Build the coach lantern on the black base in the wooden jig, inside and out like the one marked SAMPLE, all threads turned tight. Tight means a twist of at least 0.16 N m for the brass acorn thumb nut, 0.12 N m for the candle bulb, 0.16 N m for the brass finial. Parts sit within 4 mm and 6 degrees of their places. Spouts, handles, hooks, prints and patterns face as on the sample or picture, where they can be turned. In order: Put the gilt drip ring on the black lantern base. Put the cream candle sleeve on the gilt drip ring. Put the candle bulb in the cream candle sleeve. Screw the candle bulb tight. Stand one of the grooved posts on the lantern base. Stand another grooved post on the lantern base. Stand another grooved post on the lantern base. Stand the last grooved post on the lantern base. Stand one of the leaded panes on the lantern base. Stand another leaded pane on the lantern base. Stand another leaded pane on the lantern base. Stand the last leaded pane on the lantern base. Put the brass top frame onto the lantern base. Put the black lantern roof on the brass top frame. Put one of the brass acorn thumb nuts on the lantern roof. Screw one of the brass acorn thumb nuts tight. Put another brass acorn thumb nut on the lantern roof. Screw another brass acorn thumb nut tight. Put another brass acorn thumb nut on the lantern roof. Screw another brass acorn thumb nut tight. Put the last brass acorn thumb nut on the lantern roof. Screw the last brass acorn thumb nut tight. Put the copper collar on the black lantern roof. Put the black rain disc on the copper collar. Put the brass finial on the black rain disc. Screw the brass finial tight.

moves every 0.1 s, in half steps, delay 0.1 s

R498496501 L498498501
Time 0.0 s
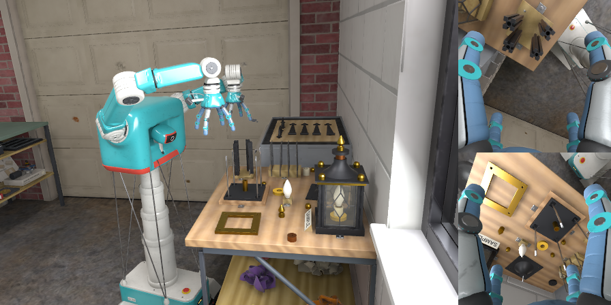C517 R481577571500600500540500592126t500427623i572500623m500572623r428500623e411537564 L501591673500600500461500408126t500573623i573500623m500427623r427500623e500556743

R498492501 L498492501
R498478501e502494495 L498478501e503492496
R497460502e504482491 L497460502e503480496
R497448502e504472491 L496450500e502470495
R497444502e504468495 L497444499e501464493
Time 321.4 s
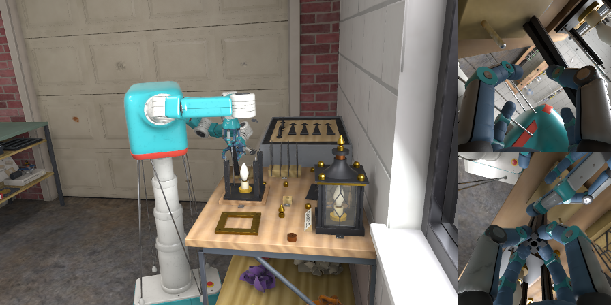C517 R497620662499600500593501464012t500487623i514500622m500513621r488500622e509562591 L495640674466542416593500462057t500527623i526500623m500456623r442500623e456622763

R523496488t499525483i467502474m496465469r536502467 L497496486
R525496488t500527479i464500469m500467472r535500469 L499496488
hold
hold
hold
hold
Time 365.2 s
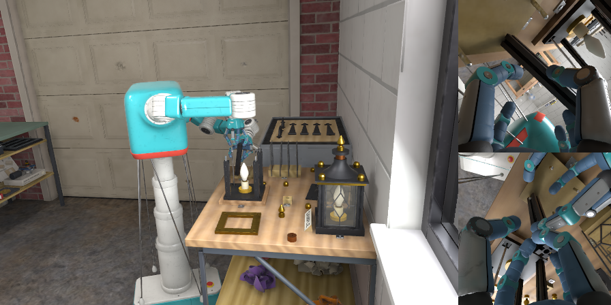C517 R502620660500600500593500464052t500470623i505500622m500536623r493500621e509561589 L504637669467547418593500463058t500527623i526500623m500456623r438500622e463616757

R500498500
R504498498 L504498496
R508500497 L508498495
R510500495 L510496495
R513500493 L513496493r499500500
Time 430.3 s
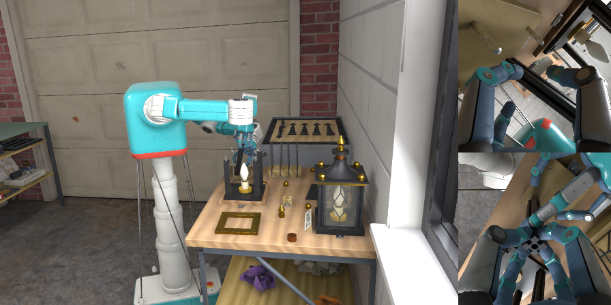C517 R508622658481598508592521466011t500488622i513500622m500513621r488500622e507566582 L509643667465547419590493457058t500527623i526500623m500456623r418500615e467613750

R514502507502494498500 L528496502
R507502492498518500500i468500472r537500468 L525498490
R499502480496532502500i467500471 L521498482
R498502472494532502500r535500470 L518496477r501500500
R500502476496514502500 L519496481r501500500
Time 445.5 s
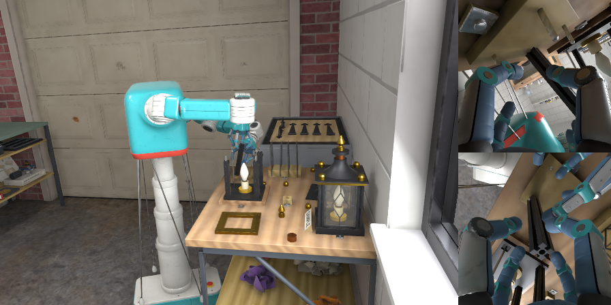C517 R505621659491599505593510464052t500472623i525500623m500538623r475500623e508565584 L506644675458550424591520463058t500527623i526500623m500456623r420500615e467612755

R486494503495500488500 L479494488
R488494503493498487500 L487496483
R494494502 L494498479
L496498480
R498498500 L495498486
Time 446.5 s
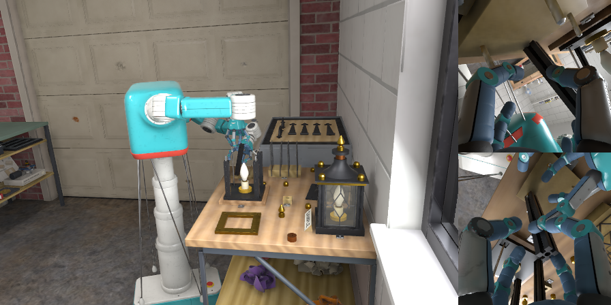C517 R503621660500600500593500464052t500472623i525500623m500538623r475500623e509562588 L502644671458550424591521463058t500527623i525500623m500456623r420500615e466614754

Ri493500501r507500501
Ri493500501r507500501
Ri493500501r507500501
Ri493500500r507500500
Ri492500500r508500499
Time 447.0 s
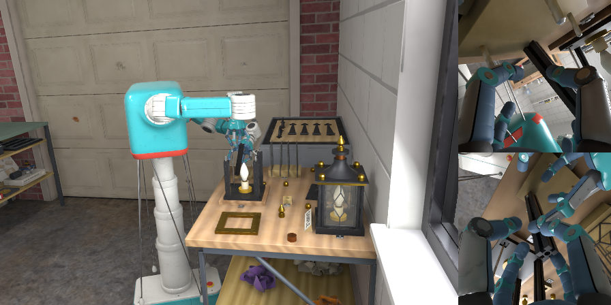C517 R503620660500600500593500464052t500472623i517500625m500538623r483500625e509562588 L502644671458550424591521463058t500527623i525500623m500456623r420500616e466614754

Ri491500498r509500498
Ri493500499
hold
hold
hold
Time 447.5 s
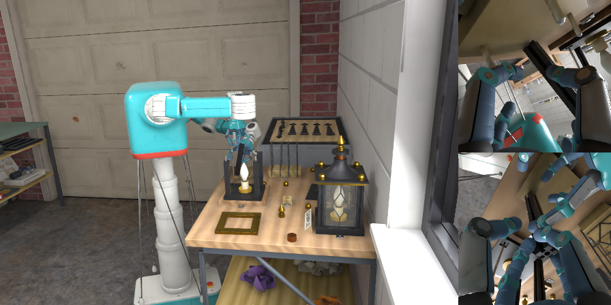C517 R503620660500600500593500464052t500472623i507500624m500538623r493500623e509562588 L502644671458550424591521463058t500527623i525500623m500456623r420500616e466614754

R504500496 L504500498
R510500495 L512502499
R515500493 L516500497
R517500493 L520500498
R523502490i500500499 L524502496
R529504490500500500500i499500499r500500501 L528502498
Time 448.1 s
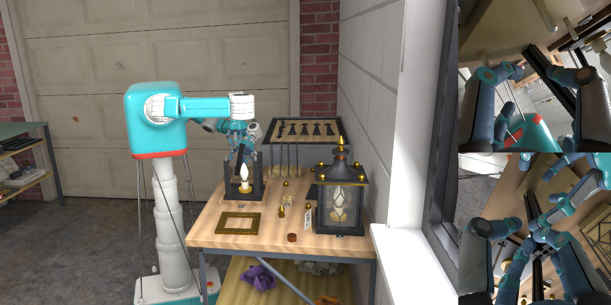C517 R504621659500600500594500465052t500472623i507500623m500538623r493500623e508563587 L504644670457550425590520462058t500527623i526500623m500456623r419500615e468612752

R532504498498494498500 L532502506
R536504507498488498500r499500502 L531502512
R532504496498498498500 L526502504
R525506482500514496500r503500499 L521502492
R520506469500522496500r506500497e494490473 L515502481
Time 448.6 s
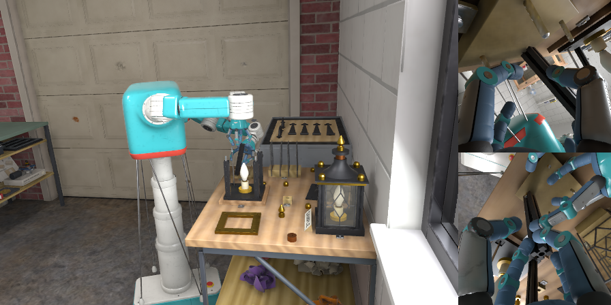C517 R505620660498600500595502469052t500472623i506500623m500538623r491500625e509563588 L505644671457551425590517460058t500527623i526500623m500456623r419500615e469611751

R518506467498520496500i501500500r505500496e494492473 L514502477
R524504480498504496500i500500501r501500498 L517502487
R530506496498490496500i496500499r498500499 L522502500
R536506507498484496500i492500498r494500501 L527502510
R535504511498486496500i492500498r492500504 L529502512
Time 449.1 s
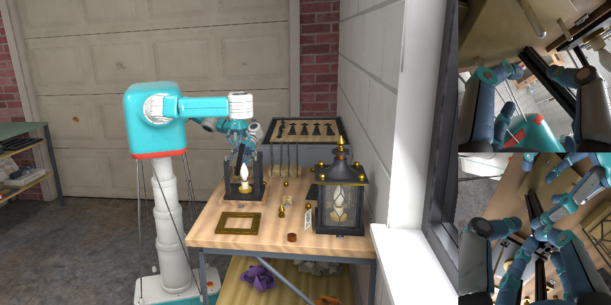C517 R504620659499600501593502464052t500472623i508500623m500538623r496500621e508562586 L505644670457549424590516460058t500527623i526500623m500456623r419500615e468612750

R530504498498498496500i495500499r493500505 L524502504
R525506482498514496500i499500500r500500502 L519502491
R520508467498522498500i503500500r504500500 L515502481
R519506465498520498500i503500500r505500500 L514502477
R522506478498506498500i503500499 L517502487
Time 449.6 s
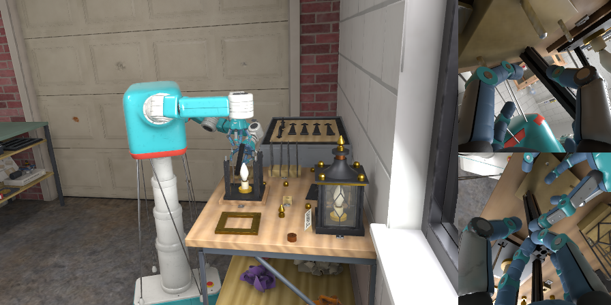C517 R505620659499600501593502463052t500472623i505500624m500538623r494500623e508562586 L505644670457550425590516460058t500527623i526500623m500456623r419500615e469611750

R529508494498490496500i499500498r502500501 L522502500
R534508507496484496500i495500497r498500501 L527502510
R535506513498484496500i494500497r496500501 L527502514
R532508500498498496500i493500498r494500501 L524502504
R525508482498514496500i499500500r494500500 L519502491e501502486
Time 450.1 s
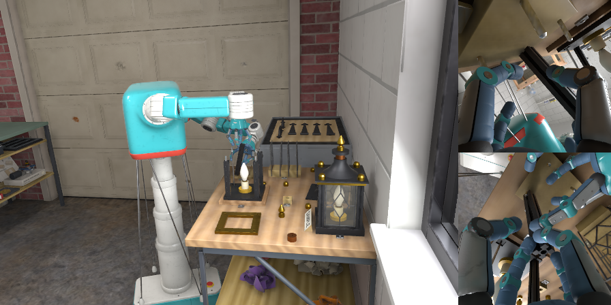C517 R505620660499600501595502470052t500472623i506500622m500538623r492500625e509562588 L505644671457550425590516460058t500527623i526500623m500456623r418500615e469611751

R520508467498522496500i502500502r496500500 L515502481r501500500
R519504465498520496500r497500500 L512502477
R522504480498506498500i502500502 L515502485
R529506494498492498500r500500501 L520504498
R530508496i496500499r502500500 L522504502
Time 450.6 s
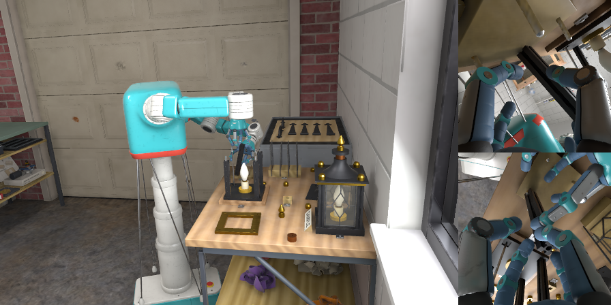C517 R504620658499600501592502461052t500472623i509500624m500538623r490500623e508562585 L505644670457549424590516460058t500527623i526500623m500456623r420500615e468612749

R529506494498498496500i497500499r504500499
Ri499500500r508500498
Ri501500500r510500497
Ri502500500 L522502498
R529506488i504500501r512500495 L526504496505492510500
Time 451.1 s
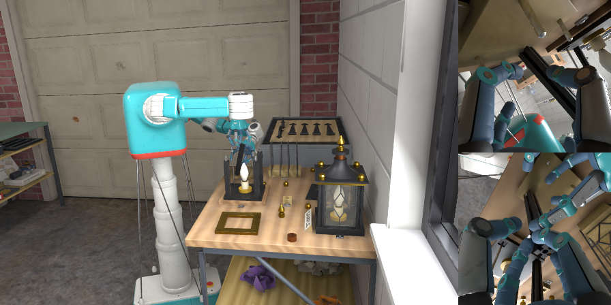C517 R505620659499600501594502465052t500472623i505500623m500538623r491500625e508562586 L505644670457550425590516460058t500527623i526500623m500456623r419500615e468612750

R533506488i504500501r513500493 L533508492
R537506487i504500502r513500492 L539508491
R541508489 L543510493
R546508497498494496500 L544510501509488515500
R548508506498488496500 L546508507
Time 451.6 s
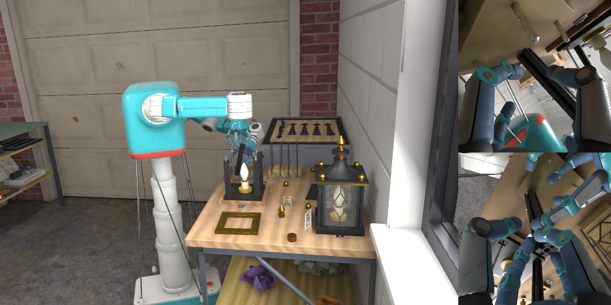C517 R505620658499600501594502466052t500472623i508500623m500538623r493500624e508562586 L506645670456549425589514457058t500527623i526500623m500456623r418500615e470610747

R544508497500500496500i499500501r502500499 L540508499
R539506485500516496500i501500502r505500497 L537508489
R534506472500524496500i502500502r508500495 L532508480
R531508466498522496500i504500502r510500494 L530508476
R536510477498508496500i503500502r511500494 L533506484r501500500
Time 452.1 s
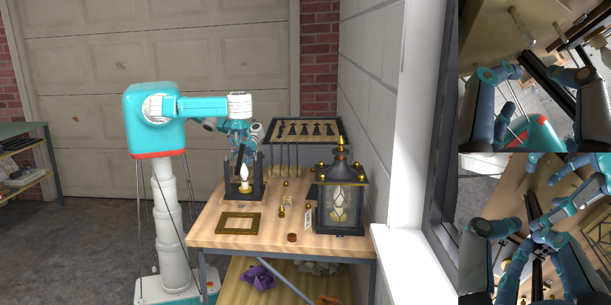C517 R505620659498600501593502463052t500472623i507500624m500538623r492500624e508562585 L506645670456550425589513456058t500527623i526500623m500456623r417500615e470610746

R543512491498492496500i499500500 L538506497
R546512501496484496500i496500498r498500501 L542508507
R548510506496486496500i496500498r495500503 L543508511
R542508495498500496500 L540508501
R536510479498516496500i499500499r497500503 L535506491r501500500
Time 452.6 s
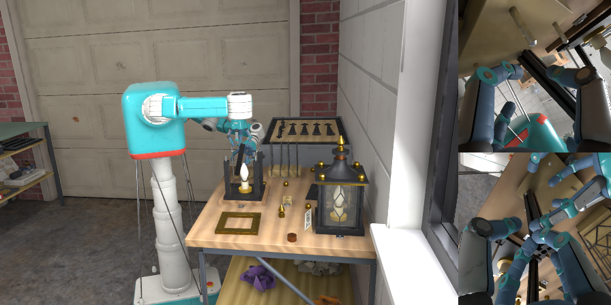C517 R505620660498600500596502471052t500472623i506500623m500538623r495500621e508563587 L506645670456550425589513456058t500527623i526500623m500456623r417500614e470610747

R531510466498522496500i501500500r498500503 L531506482
R529510462498522496500r497500503 L530506476
R534510474498508498500r494500504 L533506484
R541512489496492498500i492500497r494500503 L538506497
R544512501496484496500i489500496 L542508507
